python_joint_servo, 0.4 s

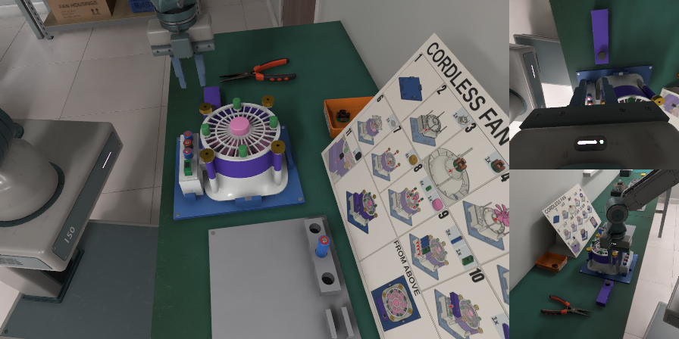R joints -13 9 20 117 -4 55 -67, 402 205 136, 0 -1 -100, 98 21 0, 28. Torso joints 366. Camera 605 -335 542, -10 61 -78, 99 10 -5
arm.servo_j([-0.221, 0.149, 0.352, 2.041, -0.070, 0.961, -1.177])
arm.gripper.move(0.028)
torso.move(0.366)

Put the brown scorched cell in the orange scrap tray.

arm.servo_j([-0.066, 0.028, 0.252, 2.145, -0.018, 0.968, -1.459])
